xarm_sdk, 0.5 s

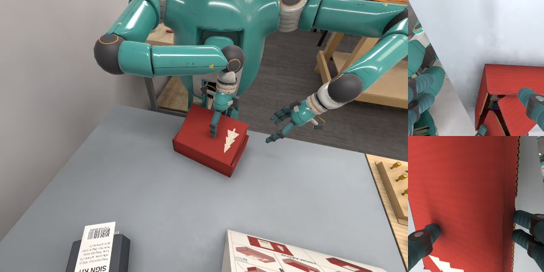R 351 17 120, 10 -4 -99, -90 42 -11, 78, tips 0 -47 146, 12 47 147, -12 47 147. L 353 206 121, -14 -48 -87, 93 -37 5, 92, tips 0 55 146, 12 -54 147, -12 -54 147. Base. Camera 800 -24 607, -63 -2 -78, -6 100 2
right.set_servo_cartesian([351.2, 16.7, 119.9, -173.6, 0.2, -115.1])
right.set_gripper_position(523)
right.move_thumb(0.0, -47.4, 145.7)
right.move_index(11.5, 47.3, 146.5)
right.move_middle(-11.5, 47.3, 146.7)
left.set_servo_cartesian([352.7, 206.5, 121.3, 176.5, 29.7, 66.4])
left.set_gripper_position(620)
left.move_thumb(0.0, 55.1, 146.1)
left.move_index(11.5, -54.0, 146.6)
left.move_middle(-11.5, -53.9, 146.8)
base.move(0.0, 0.0, 0.0)

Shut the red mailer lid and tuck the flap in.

right.set_servo_cartesian([348.3, 17.9, 105.2, -177.3, 0.2, -115.4])
right.set_gripper_position(513)
right.move_thumb(0.0, -48.0, 145.6)
right.move_index(11.5, 45.9, 146.1)
right.move_middle(-11.5, 45.9, 146.2)
left.set_servo_cartesian([354.8, 210.5, 122.7, 176.7, 29.6, 66.5])
left.set_gripper_position(621)
left.move_thumb(0.0, 55.0, 145.1)
left.move_index(11.5, -54.4, 146.6)
left.move_middle(-11.5, -54.2, 146.7)
